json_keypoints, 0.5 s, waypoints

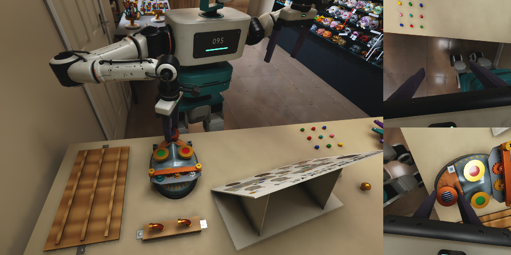R 325 -255 110, 0 0 -100, 77 -64 0, 59. L 260 240 313, 0 0 -100, 0 -100 0, 128. Base. Camera 791 -383 610, -65 29 -70, 38 93 4
{"right": {"points": [325.6, -255.5, 230.0, 295.1, -230.3, 110.1, 355.6, -280.5, 109.9]}, "left": {"points": [260.4, 240.3, 433.4, 260.4, 166.2, 313.5, 260.3, 314.2, 313.4]}, "base": [0.0, 0.0, 0.000]}

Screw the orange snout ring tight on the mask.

{"right": {"points": [324.4, -255.2, 230.0, 324.5, -218.7, 110.0, 324.5, -291.3, 109.9]}, "left": {"points": [260.3, 240.4, 433.4, 260.4, 166.3, 313.5, 260.2, 314.3, 313.4]}, "base": [-0.2, -0.1, 0.000]}
